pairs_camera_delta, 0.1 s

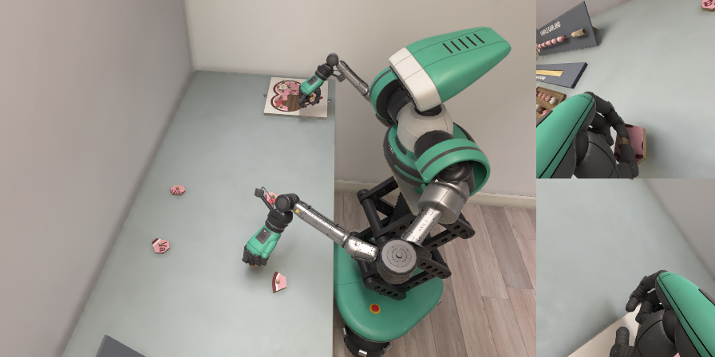R 178 -315 1820, -1 70 71, -90 30 -31, 11, tips 18 29 106, 18 66 108, 6 43 74, -10 40 66, -21 39 60. L -33 247 1272, -1 71 71, 74 -47 48, 1, tips 17 -34 107, 19 -57 108, 6 -44 67, -10 -41 60, -22 -40 54. Base. Camera 1942, 0 -71 -70

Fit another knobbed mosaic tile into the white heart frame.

R: position x=+0 y=+1 z=+0 rotation rx=-0.3 ry=+0.0 rz=-0.1 grip=+1 thumb thumb_x=+0 thumb_y=+0 thumb_z=+0 index index_x=+0 index_y=+0 index_z=+0 middle middle_x=+0 middle_y=+0 middle_z=+0 ring ring_x=+0 ring_y=+0 ring_z=+0 little little_x=+0 little_y=+0 little_z=-1 | L: position x=-41 y=-32 z=+32 rotation rx=+0.4 ry=+10.0 rz=+10.6 grip=-1 thumb thumb_x=+0 thumb_y=-3 thumb_z=-1 index index_x=+1 index_y=+4 index_z=-2 middle middle_x=+0 middle_y=+0 middle_z=+0 ring ring_x=+0 ring_y=+0 ring_z=+0 little little_x=+0 little_y=+0 little_z=+0 | base forward=+0 left=+0 turn_left=+0.0
